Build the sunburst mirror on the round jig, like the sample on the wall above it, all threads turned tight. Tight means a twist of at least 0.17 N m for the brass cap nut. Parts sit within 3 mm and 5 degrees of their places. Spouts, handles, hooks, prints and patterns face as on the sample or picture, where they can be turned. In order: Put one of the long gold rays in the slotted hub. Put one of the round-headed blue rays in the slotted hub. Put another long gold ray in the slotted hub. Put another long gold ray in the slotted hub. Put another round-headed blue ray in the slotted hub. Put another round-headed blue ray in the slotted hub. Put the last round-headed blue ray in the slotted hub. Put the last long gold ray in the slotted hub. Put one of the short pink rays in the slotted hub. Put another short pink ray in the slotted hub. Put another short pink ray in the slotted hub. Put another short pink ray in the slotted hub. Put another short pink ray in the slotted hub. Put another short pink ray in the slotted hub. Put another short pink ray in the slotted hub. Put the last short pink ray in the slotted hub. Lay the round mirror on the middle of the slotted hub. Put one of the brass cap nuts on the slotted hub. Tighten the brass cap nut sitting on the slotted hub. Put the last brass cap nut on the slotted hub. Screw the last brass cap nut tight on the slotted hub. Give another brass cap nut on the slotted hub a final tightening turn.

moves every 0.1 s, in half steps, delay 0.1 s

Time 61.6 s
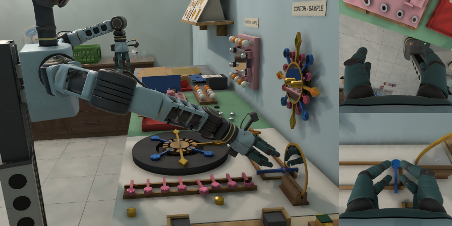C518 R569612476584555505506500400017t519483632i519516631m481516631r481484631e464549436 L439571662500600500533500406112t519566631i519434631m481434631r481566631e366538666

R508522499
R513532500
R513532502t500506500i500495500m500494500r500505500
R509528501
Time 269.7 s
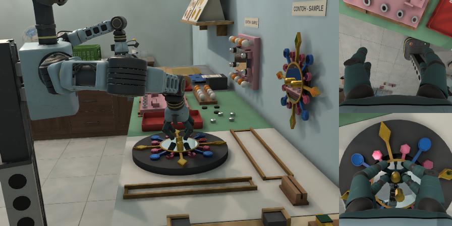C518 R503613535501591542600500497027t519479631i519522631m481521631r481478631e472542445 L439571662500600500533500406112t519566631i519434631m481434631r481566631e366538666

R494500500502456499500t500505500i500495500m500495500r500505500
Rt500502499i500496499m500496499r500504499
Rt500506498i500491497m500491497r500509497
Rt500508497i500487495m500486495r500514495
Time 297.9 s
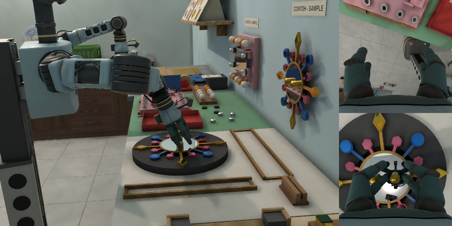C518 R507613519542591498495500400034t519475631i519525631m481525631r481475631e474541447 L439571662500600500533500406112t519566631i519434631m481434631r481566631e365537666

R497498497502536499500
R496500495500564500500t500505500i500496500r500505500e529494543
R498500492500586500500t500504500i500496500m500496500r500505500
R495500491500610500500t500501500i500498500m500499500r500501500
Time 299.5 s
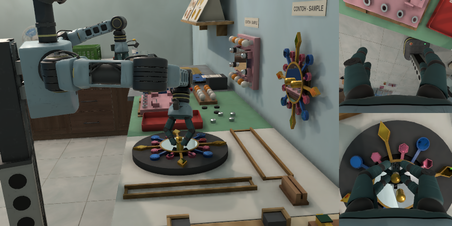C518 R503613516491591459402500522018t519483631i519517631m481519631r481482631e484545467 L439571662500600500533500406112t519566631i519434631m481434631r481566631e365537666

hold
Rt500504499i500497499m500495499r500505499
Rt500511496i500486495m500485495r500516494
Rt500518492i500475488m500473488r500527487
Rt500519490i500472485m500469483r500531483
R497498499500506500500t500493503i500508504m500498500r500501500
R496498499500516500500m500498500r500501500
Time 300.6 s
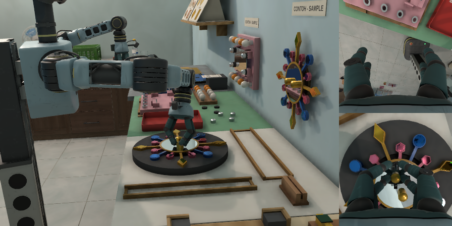C518 R502612516481591462410500544013t519485631i519514631m481518632r481482632e484546467 L439571662500600500533500406112t519566631i519434631m481434631r481566631e365537666

R496500499500534500500r500506499
R497500499500520500500m500493498
Rr500507498
Rm500492497r500508498
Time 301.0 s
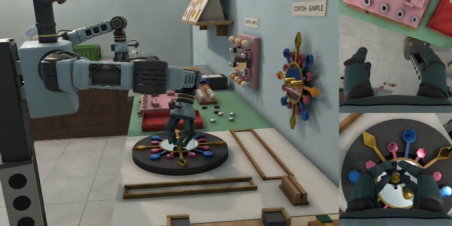C518 R501612516476591465418500557013t519485632i519515631m481518632r481482632e484547467 L439571662500600500533500406112t519566631i519434631m481434631r481566631e365537666

Rm500491497r500509498
hold
R497500499m500490496r500510497
R497500499502510499500m500489496
R496500499502520499500r500511496
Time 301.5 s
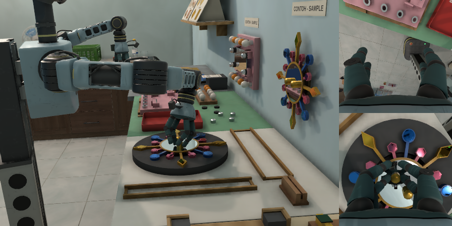C518 R501613516475591465418500558013t519485632i519515631m481518632r481482632e484547467 L439571662500600500533500406112t519566631i519434631m481434631r481566631e365537666

R496500501500536500500m500488496
R494500502500548500500r500512496
R495500504500562500500m500487495
R496500506500572500500m500487495r500512495
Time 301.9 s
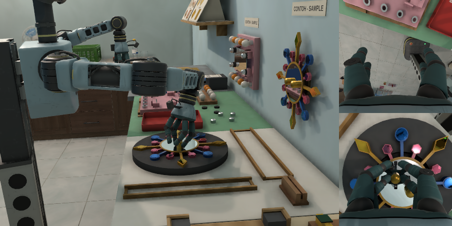C518 R500613517467591474439500579013t519485632i519515631m481517632r481483632e483548465 L439571662500600500533500406112t519566631i519434631m481434631r481566631e365537666

R496500506500580500500m500487495r500513495
R495498504500580500500m500487495
R495498504502576499500m500487495r500513495
R495498504502566499500m500486495r500514495
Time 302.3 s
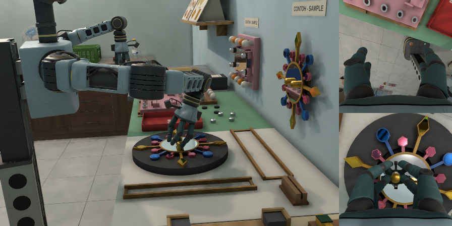C518 R500613518459591491479500598013t519485632i519515631m481517632r481483631e481549461 L439571662500600500533500406112t519566631i519434631m481434631r481566631e365537666

R497498503500552500500e491496480
R499498503500540500500m500485494
R499498503500524500500r500515495
Rm500484494
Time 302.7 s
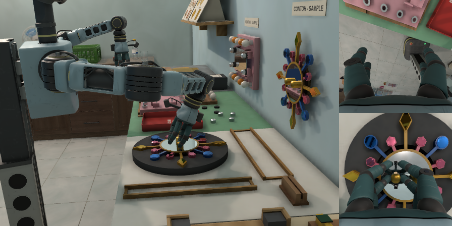C518 R500613519458591500500500600013t519485632i519515631m481518632r481483631e480548457 L439571662500600500533500406112t519566631i519434631m481434631r481566631e365537666

Rm500483493
Rr500516494
Rm500482493
Rr500517494
Rt500490499i500510500m500492494r500507495
Rm500493494r500506495
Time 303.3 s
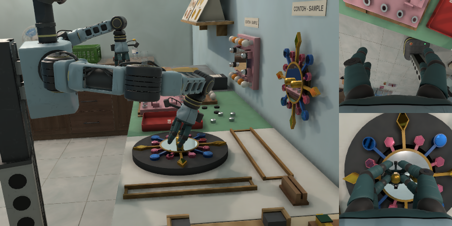C518 R500613519458591500501500600021t519481631i519518631m481518631r481482631e480548457 L439571662500600500533500406112t519566631i519434631m481434631r481566631e365537666

Rt500492500m500494494r500505496
Rt500497500i500504500m500495496r500504497
R499498498m500496497r500503498
Rm500498498r500502498
R499498496500494500500m500499499r500501499
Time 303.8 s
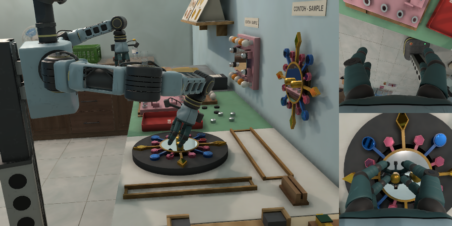C518 R500613519458591500501500600032t519476631i519524631m481518628r481481629e480548457 L439571662500600500533500406112t519566631i519434631m481434631r481566631e365537666

R499496496500480500500m500499500
R498496494500458500500m500500501r500499500
R500498494500436500500m500501501r500498501
R499498492500414500500m500502501r500497501
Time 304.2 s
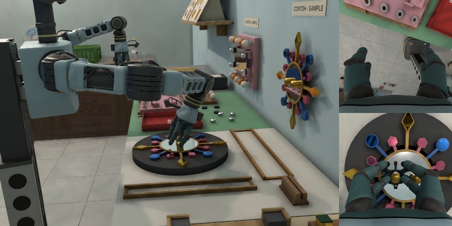C518 R500612519458591492482500598032t519476631i519524631m481519629r481481629e481548460 L439571662500600500533500406112t519566631i519434631m481434631r481566631e365537666

R503500491500394500500m500503501r500496502
R503498491500388500500m500504502r500496502
R503500491499392498500
R504500492499408498500t500505500i500495500m500497501r500504501
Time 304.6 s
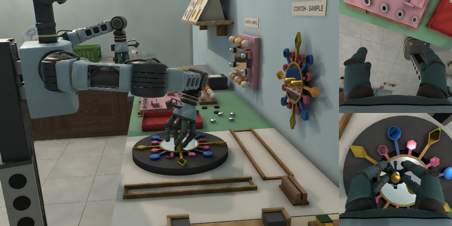C518 R501612517470591470429500571032t519476631i519524631m481523631r481477631e483547466 L439571662500600500533500406112t519566631i519434631m481434631r481566631e365537666

R502500493500428500500r500505500
R503500495500452500500i500495500m500495500
R501500497500474500500i500497499r500503499
Rt500505499i500492498m500492498r500509498
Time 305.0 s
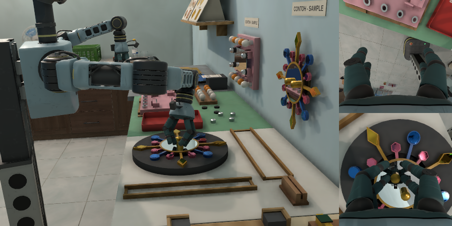C518 R502613516482591462410500543023t519481631i519519631m481519631r481481631e484547467 L439571662500600500533500406112t519566631i519434631m481434631r481566631e365537666

R499500498t500502499i500496499m500497499r500504499
Rt500505498i500491497m500491497r500509497
Rt500499501i500502501m500500501r500500501
Rt500501501i500500501m500501500r500499500
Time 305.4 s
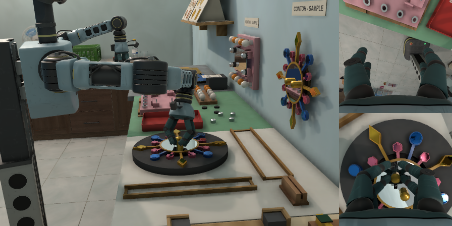C518 R502613516482591462409500542014t519484630i519514630m481518631r481482631e484547467 L439571662500600500533500406112t519566631i519434631m481434631r481566631e365537666

Rt500504499i500493498m500488496r500512496
Rt500516493i500475488m500472486r500529486
Rt500524486i500464475m500460474r500540474
Rt500518490i500474482m500464477r500536477
Rt500509495i500485490m500469483r500531483
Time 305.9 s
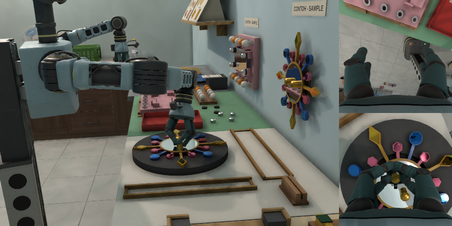C518 R502613516482591462409500542000t519491627i519502625m481516630r481484631e484547467 L439571662500600500533500406112t519566631i519434631m481434631r481566631e365537666

Rt500503499i500495497m500478490r500522490
Rt500496501i500504501m500487495r500513495
Rt500490503i500513504m500497499r500503499
Ri500512504
Rt500497501i500504502m500491497r500509497
R497500499500508500500t500512495i500485492m500476489r500524488
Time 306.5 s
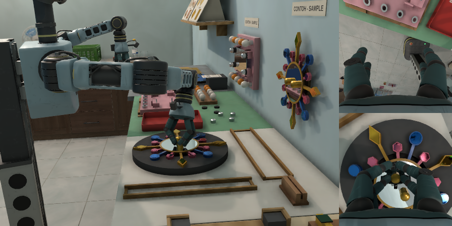C518 R502613516482591462409500542013t519483630i519512628m481518631r481483631e484547467 L439571662500600500533500406112t519566631i519434631m481434631r481566631e365537666

R496500499500520500500t500524488i500468479m500461476r500539476
R496498499500536500500t500526484i500465472m500456467r500544467e499500498
R494498500500548500500t500517490i500476482m500459471r500541471
R494498502500562500500t500510494i500485489m500466479r500534479
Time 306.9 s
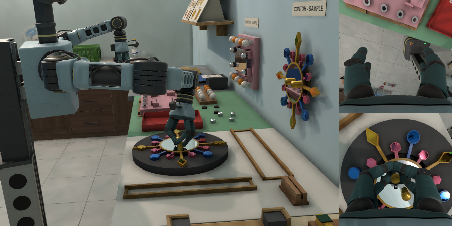C518 R501613516478591464415500553000t519492626i519501624m481516630r481484630e483547467 L439571662500600500533500406112t519566631i519434631m481434631r481566631e365537666

R493498504500572500500t500504498i500493496m500473487r500526487
R493498504500580500500t500498501i500501501m500482493r500518493
R493498504500582500500t500492503i500511504m500491497r500508497
R493498504500576500500t500489504i500515505m500496498r500503499
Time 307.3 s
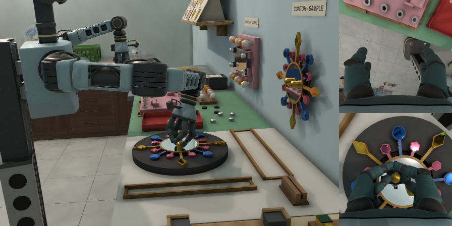C518 R501613517466591476443500582000t519490627i519503624m481518631r481484630e483548464 L439571662500600500533500406112t519566631i519434631m481434631r481566631e365537666

R492500502500568500500t500496502i500506503m500489496r500510497
R492498501500554500500t500512495i500485492m500473486r500527487
R492498501500540500500t500526486i500467477m500459472r500541472
R496498499500524500500t500526484i500466473m500456467r500544467
